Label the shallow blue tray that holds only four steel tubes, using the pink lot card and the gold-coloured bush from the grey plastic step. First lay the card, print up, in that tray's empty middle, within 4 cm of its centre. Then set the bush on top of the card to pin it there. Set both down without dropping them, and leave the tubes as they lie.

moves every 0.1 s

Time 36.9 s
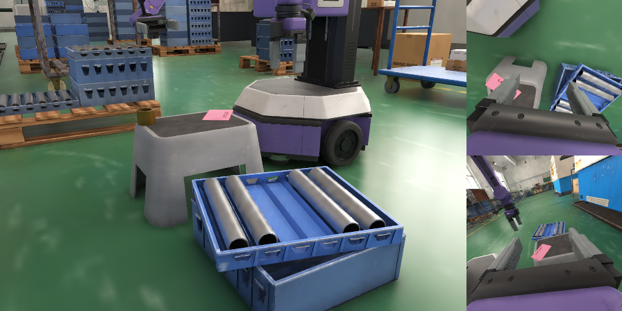C520 R443504571548507413412508452094e451449675 L536531512500600500548500412094e552395524

L500500500500500500494
L498501501500503499500
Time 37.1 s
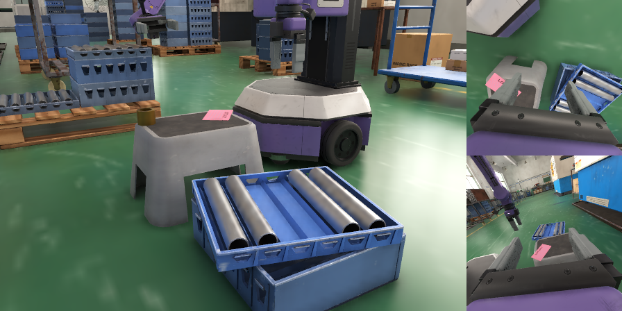C520 R443504571548507413413508452094e451449675 L536531512500600500548500412088e552395524

L493503503501507499500
L489505506501513497500
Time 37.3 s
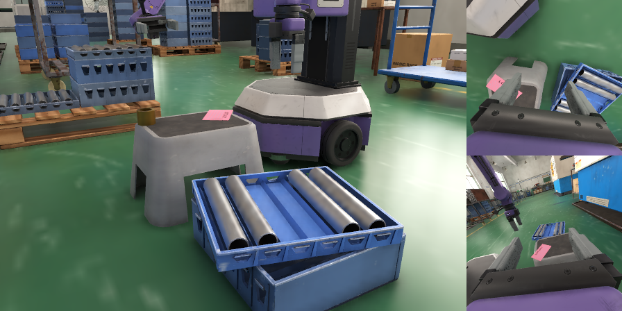C520 R443504571548507413413508452094e451449675 L536532513501600500545500411088e551395524

L485507508502519496500
L483508509502523495500
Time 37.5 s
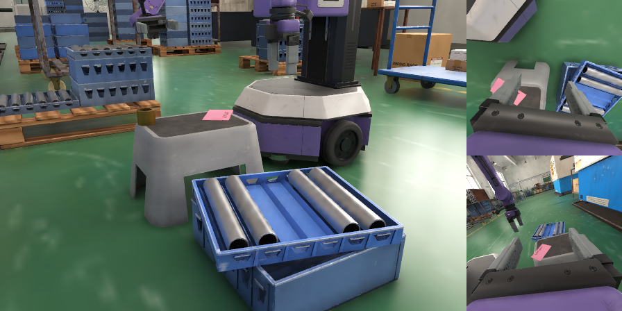C520 R443504571548507413412508452094e451449675 L533533514503600501536500407088e549396525

L482508509502525495500
L482508509501525495500
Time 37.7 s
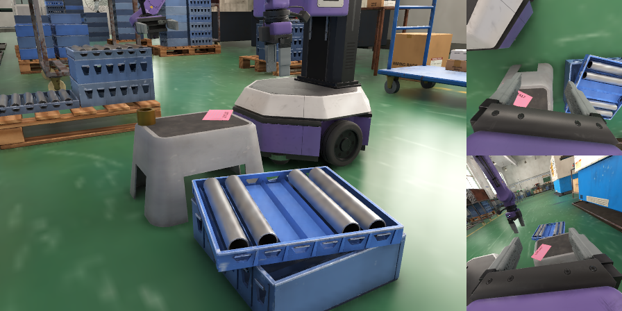C520 R443504571548507413412508452094e451449675 L530534515506600502523500403088e546398525

L482508509501525495500
L482508509500525495500
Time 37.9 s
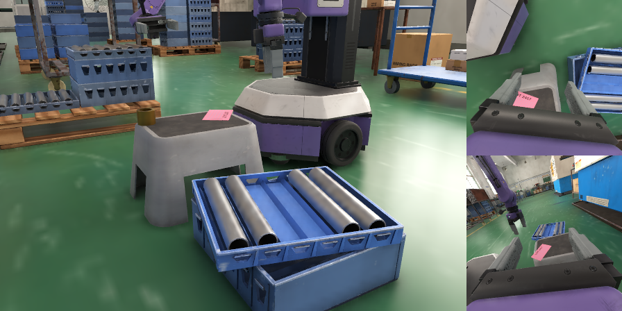C520 R443504571548507413412508452094e451449675 L528535517509600501510500401088e543399526

L482509509500525495500
L482509508500525495500
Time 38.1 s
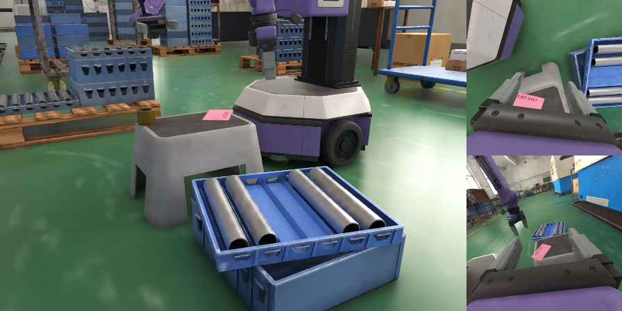C520 R443504571548507413412508452094e451449675 L525537518512599499497500400088e540401528

L482509508500525494500
L482509507499525494500
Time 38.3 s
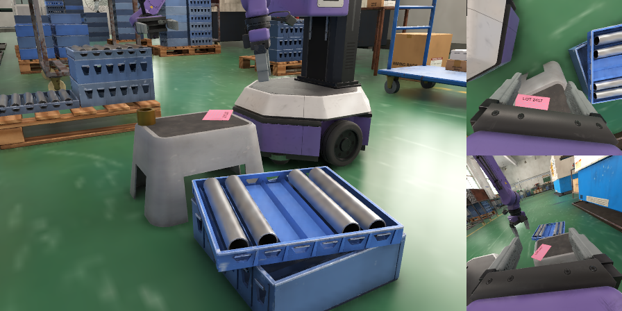C520 R443504571548507413412508452094e451449675 L522538519515599498483500401088e537403529

L482509508499525494500
L482509508498525495500
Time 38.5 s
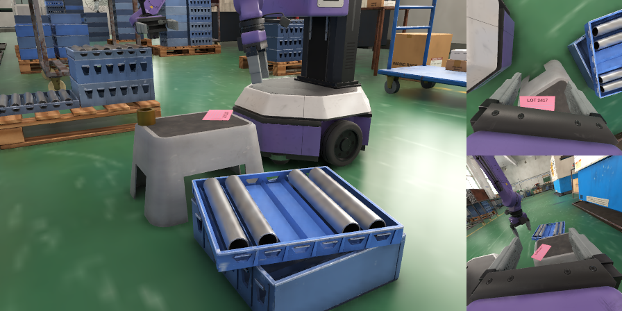C520 R443504571548507413412508452094e451449675 L519540520518598495470500405088e534405531

L481509507498526495500
L481509507498526496500
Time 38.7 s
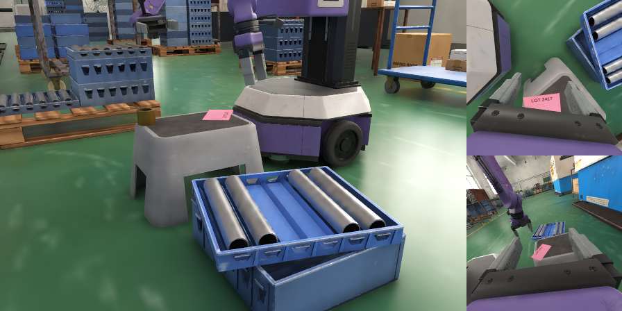C520 R443504571548507413412508452094e451449675 L517541521519598491458500409088e531407533

L481509507497526495500
L482509507497525496500
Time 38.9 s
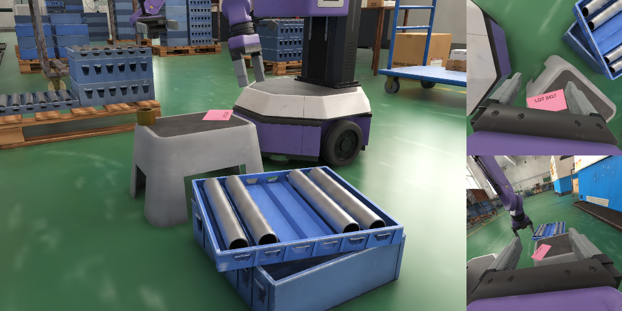C520 R443504571548507413412508452094e451449675 L514542522520597488448500414088e528409536

L481510507497525496500
L481510506497525496500
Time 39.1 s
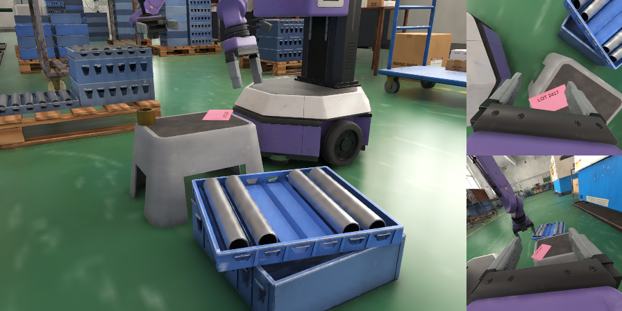C520 R443504571548507413412508452094e451449675 L511544523520596483435500424088e526411539

L481510506496525496500e487514514
L480510506495525496500e488514511
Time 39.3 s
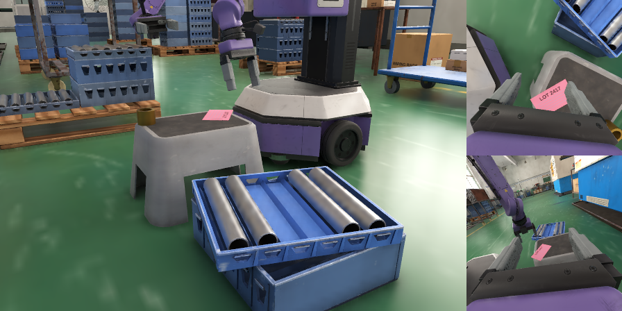C520 R443504571548507413412508452094e451449675 L508545524520595478425500434088e523413542

L480510506495525497500e489514508
L480511506495525497500e490514507
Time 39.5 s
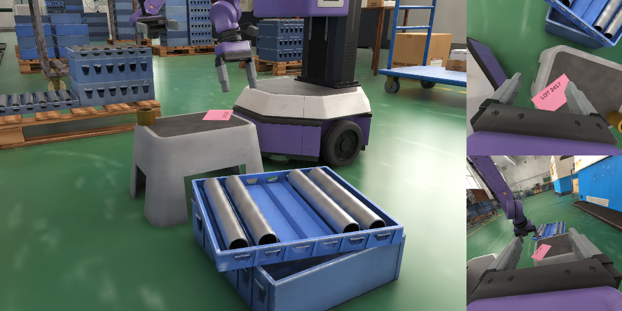C520 R443504571548507413412508452094e451449675 L505547525519594473417500444088e522415543

L480511506495525498500e490514506
L480511506495526498500e491514506
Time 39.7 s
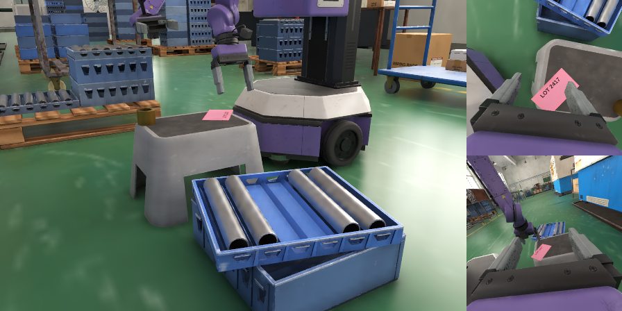C520 R443504571548507413412508452094e451449675 L503548526517594469412500453088e520417544

L480511506495526498500e491514506
L480512505495526499500e491515506
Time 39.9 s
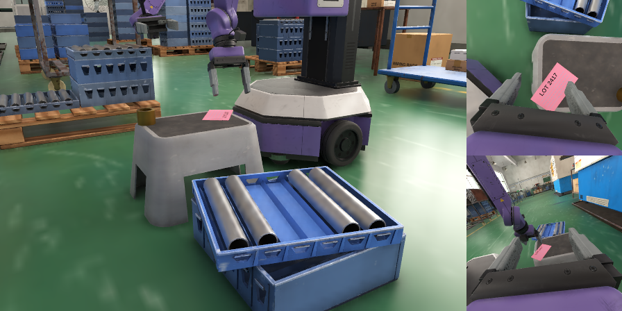C520 R443504571548507413412508452094e451449675 L499550527512592464405500469088e519419544

L480513505495525499500e491516505
L481514504495525500500e491516505
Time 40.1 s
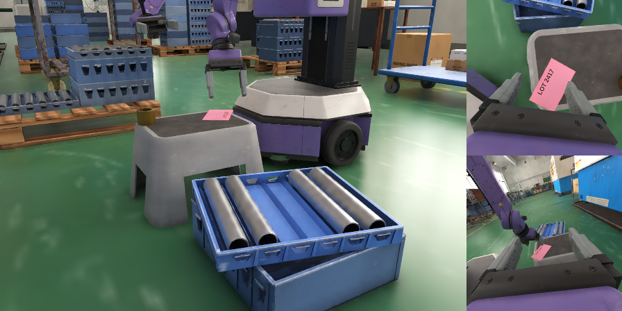C520 R443504571548507413412508452094e451449675 L496552528508591460402500481088e517422545

L481514503494525500500e491518504
L484514502495523500500e492517500
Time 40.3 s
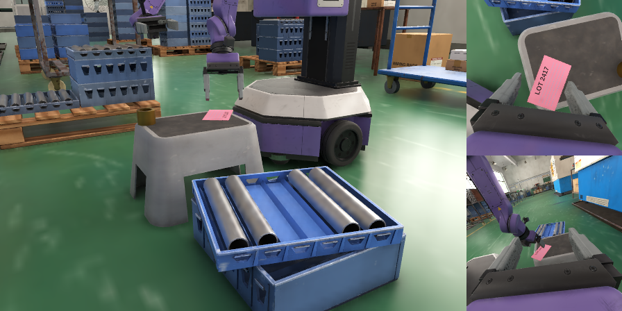C520 R443504571548507413412508452094e451449675 L493555528502590456400500495088e516424546

L487513502495520500500e494515496
L491510501497514500500e496512494
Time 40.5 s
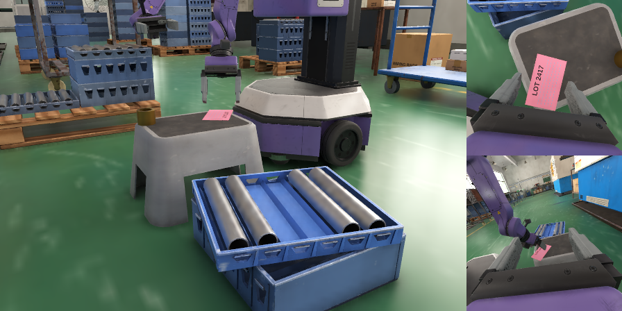C520 R443504571548507413412508452094e451449675 L491556528499589455400500503088e515427545

Le498507495
hold
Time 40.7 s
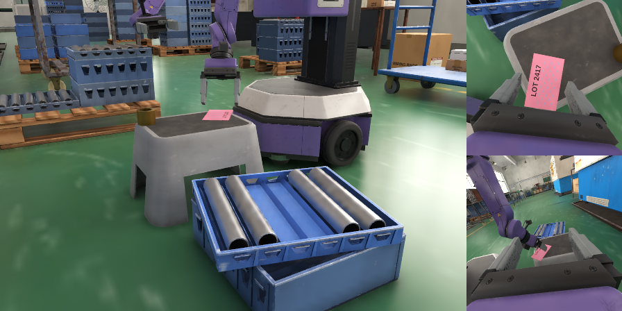C520 R443504571548507413412508452094e451449675 L490558528496588454400500510088e514429544

hold
hold
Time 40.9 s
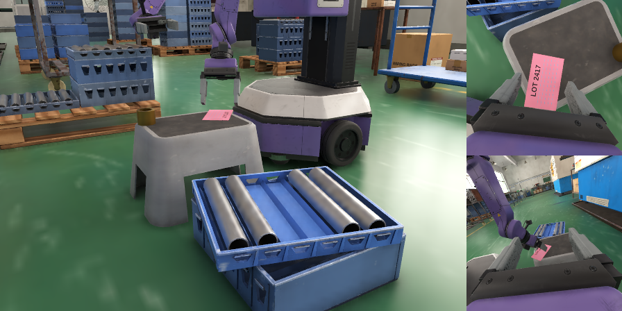C520 R443504571548507413412508452094e451449675 L490558528496588454401500510088e514429544

L500501499500501500496
L498507495e498507491
